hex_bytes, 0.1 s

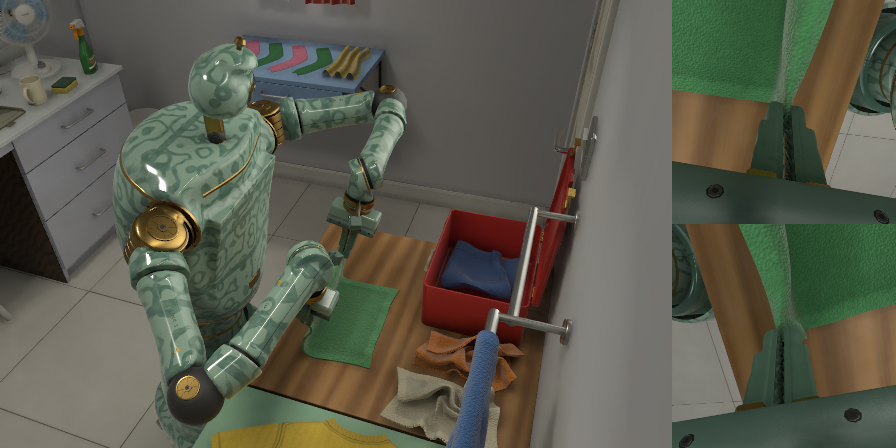R -96 918 870, -10 95 29, 91 21 -36, 3. L -15 916 1077, -25 96 -9, -92 -21 34, 4. Base. Camera 1026, -2 61 79, 100 4 0

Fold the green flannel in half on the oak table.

7EF8568238497FF80FF7D8037AB82A7C78027F4F80800800800
